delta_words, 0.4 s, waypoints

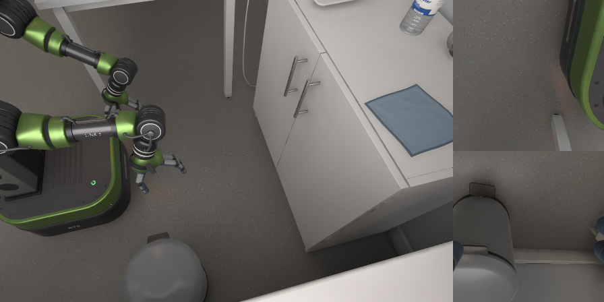R -194 801 348, 24 97 -8, 84 -16 52, 115, tips 0 -67 146, 12 65 147, -12 65 147. L -409 910 680, 2 100 1, -97 2 -24, 126, tips 0 75 145, 12 -74 147, -12 -74 147. Camera 1304, 1 87 49, 100 -1 0

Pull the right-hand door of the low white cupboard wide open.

R right 76 up 50 away 32 tipnear 5 ccw 14 tipright 12 close 14t500508500i500493500m500493500 L right 9 away 2 tipaway 1 tipright 2
